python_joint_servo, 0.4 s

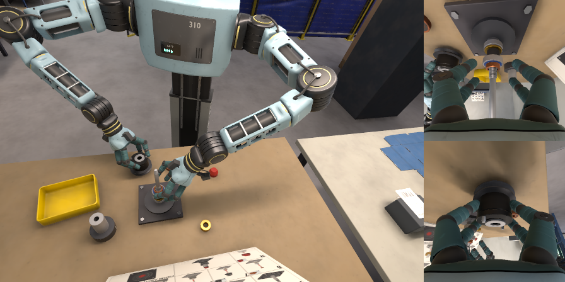R joints 82 60 -123 123 -116 27 85, 363 -110 901, 14 52 -84, -96 27 0, 45, tips 19 -30 130, 19 31 131, -19 31 131, -19 -30 131. L joints 86 38 -114 100 -86 27 71, 482 16 953, 17 -60 -78, 96 26 0, 56, tips 19 36 131, 19 -36 131, -19 -36 131, -19 36 131. Torso joints 801. Base. Camera 814 144 1544, -69 0 -73, -12 99 11
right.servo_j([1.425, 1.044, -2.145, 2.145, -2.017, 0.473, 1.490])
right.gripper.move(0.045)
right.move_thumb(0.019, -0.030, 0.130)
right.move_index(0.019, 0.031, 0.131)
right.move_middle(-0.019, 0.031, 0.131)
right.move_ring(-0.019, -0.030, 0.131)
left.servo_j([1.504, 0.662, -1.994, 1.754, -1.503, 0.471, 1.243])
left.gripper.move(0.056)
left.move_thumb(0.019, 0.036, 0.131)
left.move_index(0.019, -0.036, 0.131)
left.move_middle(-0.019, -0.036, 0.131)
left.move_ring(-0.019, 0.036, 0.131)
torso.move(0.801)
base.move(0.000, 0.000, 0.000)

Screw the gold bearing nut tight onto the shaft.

right.servo_j([1.650, 1.081, -2.090, 2.268, -1.776, 0.643, 1.455])
right.gripper.move(0.030)
right.move_thumb(0.019, -0.005, 0.122)
right.move_index(0.019, -0.007, 0.114)
right.move_middle(-0.019, -0.009, 0.114)
right.move_ring(-0.019, 0.008, 0.114)
left.servo_j([1.622, 0.650, -2.074, 1.643, -1.473, 0.799, 1.304])
left.gripper.move(0.057)
left.move_index(0.019, -0.037, 0.131)
left.move_ring(-0.019, 0.035, 0.131)
